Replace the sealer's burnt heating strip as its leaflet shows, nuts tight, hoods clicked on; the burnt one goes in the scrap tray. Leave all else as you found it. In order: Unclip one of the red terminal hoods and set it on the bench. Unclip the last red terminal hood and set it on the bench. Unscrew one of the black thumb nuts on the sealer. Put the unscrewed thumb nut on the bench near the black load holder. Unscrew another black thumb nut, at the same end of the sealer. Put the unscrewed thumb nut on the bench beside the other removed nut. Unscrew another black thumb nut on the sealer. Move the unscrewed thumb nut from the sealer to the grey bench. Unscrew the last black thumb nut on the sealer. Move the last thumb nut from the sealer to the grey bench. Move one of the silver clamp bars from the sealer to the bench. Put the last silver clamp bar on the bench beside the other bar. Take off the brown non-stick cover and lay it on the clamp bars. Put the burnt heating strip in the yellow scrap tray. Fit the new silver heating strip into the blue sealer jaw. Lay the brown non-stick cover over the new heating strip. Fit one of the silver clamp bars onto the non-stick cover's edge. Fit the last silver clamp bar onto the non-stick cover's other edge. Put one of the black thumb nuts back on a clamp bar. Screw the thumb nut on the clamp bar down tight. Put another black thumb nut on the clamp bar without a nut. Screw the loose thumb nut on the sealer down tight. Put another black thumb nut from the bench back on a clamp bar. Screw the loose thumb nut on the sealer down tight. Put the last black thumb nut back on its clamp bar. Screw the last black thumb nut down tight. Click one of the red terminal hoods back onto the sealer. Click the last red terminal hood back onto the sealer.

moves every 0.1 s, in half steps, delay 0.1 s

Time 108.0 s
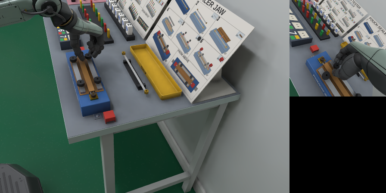C543 R455618433500600500573500569025t519534648i530578650m508578650r487549580e361562367

R501502502499550498500
R499500503500550500500
R499500503500550500500
R499500503499552498500
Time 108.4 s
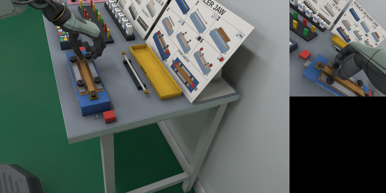C543 R455618433500600501593500536025t519534648i530578650m508578650r487549580e358563368

R499500503497556499500
R501500502498560501500
R501502502500564500500
R502502503498568501500
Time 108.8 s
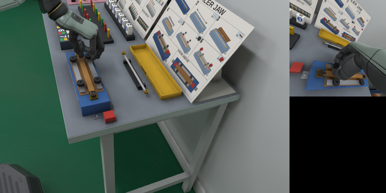C543 R455618433500600500600500493025t519534648i530578650m508578650r487549580e360562372

R502500503498572501500
R499500503498576501500
R501500502498578501500
R501500502499580503500
